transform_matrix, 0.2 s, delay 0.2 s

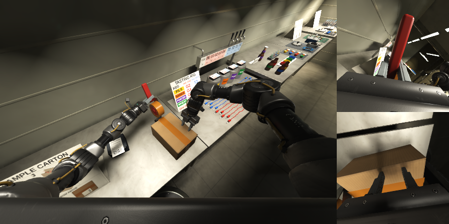R 536 -118 143, -14 16 -98, -74 -67 0, 48. L 700 120 263, 74 -64 18, -62 -57 54, 23. Base. Head 0 50. Camera 125 1 786, 64 0 -77, 0 -100 0
right matrix: 0.658 -0.740 -0.142 0.536 -0.723 -0.673 0.157 -0.118 -0.211 -0.001 -0.977 0.143; gripper: 0.048
left matrix: 0.250 -0.620 0.744 0.700 0.516 -0.565 -0.644 0.120 0.819 0.545 0.178 0.263; gripper: 0.023
base: 0.000 0.000 0.000
head: 0.001 0.873

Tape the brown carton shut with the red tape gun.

right matrix: 0.658 -0.739 -0.143 0.536 -0.723 -0.674 0.155 -0.120 -0.211 0.001 -0.977 0.134
left matrix: 0.254 -0.617 0.745 0.711 0.520 -0.563 -0.643 0.127 0.816 0.551 0.177 0.272; gripper: 0.000
head: -0.001 0.873
